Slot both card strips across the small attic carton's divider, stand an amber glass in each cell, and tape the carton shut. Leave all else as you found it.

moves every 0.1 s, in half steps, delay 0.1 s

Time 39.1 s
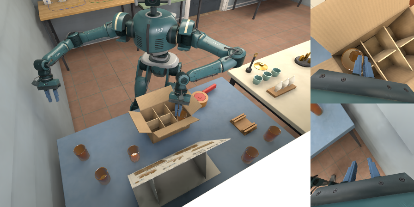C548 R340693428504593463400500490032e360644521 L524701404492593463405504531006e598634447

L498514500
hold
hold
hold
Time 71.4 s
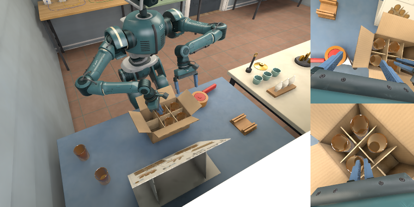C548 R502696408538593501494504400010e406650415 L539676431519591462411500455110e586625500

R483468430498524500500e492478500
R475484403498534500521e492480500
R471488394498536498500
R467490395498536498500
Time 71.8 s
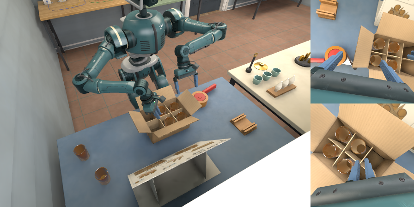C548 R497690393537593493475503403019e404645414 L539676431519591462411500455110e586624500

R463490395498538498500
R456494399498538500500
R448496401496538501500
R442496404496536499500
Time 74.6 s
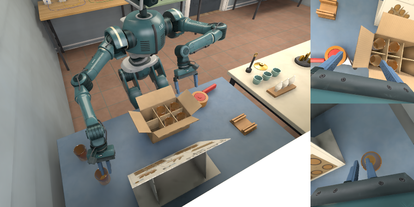C548 R437704324509590457402500478016e401647416 L539676431519591462411500455110e586625500

R500510500
hold
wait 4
R502502500
R507484505e496486499
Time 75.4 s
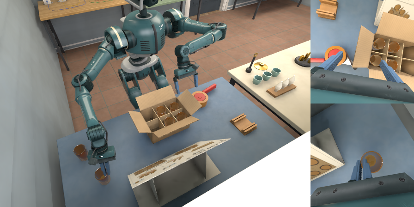C548 R437706324509590457402500478006e402648416 L539676431519591462411500455110e586625500

R517462511500498500500
R537440521500496500500
R558432532500494500500
R570430540500494500500
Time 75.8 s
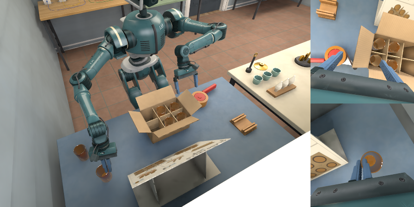C548 R441699326510590457403500477006e400645416 L539676431519591462411500455110e586625500

R570430542500494502500
R572430542500494502500
R572430542500492500500
R573432544500492500500
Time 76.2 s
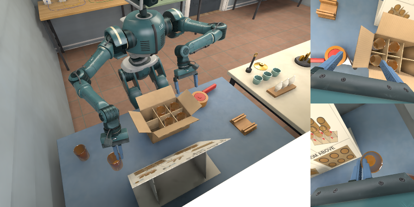C548 R456684335511590458404499473006e401641415 L539676431519591462411500455110e586625500

R573434546500492500500
R573440554500492502500
R573450562500494502500
R571464573500494500500
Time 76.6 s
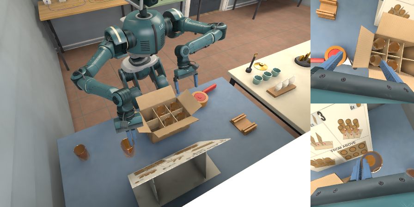C548 R472670345513590458405499467006e406638413 L539676431519591462411500455110e586625500

R566476580500492500500
R562488587500492502500
R560496589500492502500
R559500592500492500500e523494493
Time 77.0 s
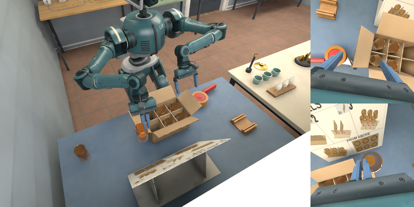C548 R486664361514590459407498463006e411636411 L539676431519591462411500455110e586625500

R554506591500494500500e527496494 Le498498498
R542524581500494502500
R527546568500492502500
R507556543
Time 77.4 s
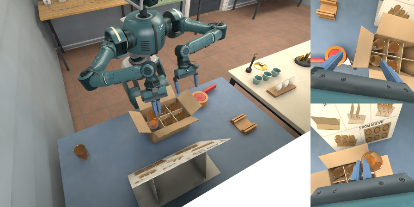C548 R498666380516590459409497458006e416637410 L540676431519591462411500455110e586624500

R496546521500496500500
R493526508
hold
hold
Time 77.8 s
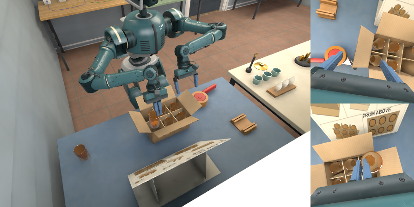C548 R498676386517590459411497455006e415641410 L539676431519591462411500455110e586624500

hold
R500516500
R500532498500498500500
R500544498
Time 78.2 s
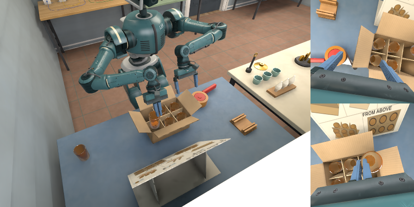C548 R498678386517590460411497455006e415641411 L539676431519591462411500455110e586624500

R500548500
R498560500
R498568500
R500560500
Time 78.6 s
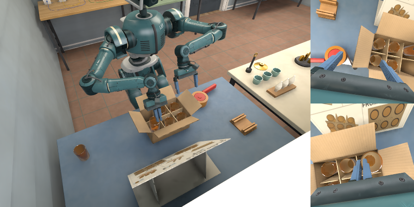C548 R498690386517590460411497455006e414646411 L539676431519591462411500455110e586624500

R502544500
R500534500
R498530502
R500526500
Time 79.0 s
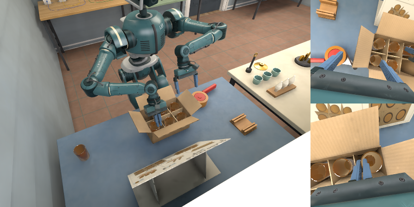C548 R498699386517590460411497455006e413650412 L539676431519591462411500455110e586624500

R500524500
R500514500
hold
hold
R500504500500500500510
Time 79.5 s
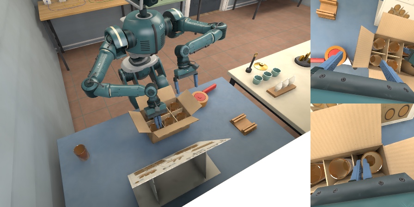C548 R498703386517590460411497455006e413652413 L539676431519591462411500455110e586624500

R500504500500500500505
hold
hold
R500488500
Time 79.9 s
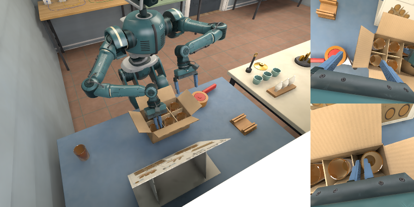C548 R498704386517590460411497455011e413652413 L539676431519591462411500455110e586624500

R498468500
R496450499
R493438497500502500500e495470495
R473438489500504502500
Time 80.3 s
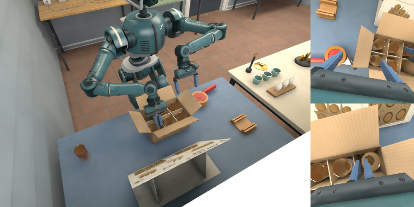C548 R498698386517590460411497455011e413650412 L539676431519591462411500455110e586624500

R444444477502510500500
R419452468502514500521
R411454466502514500500
R409458467502514500500
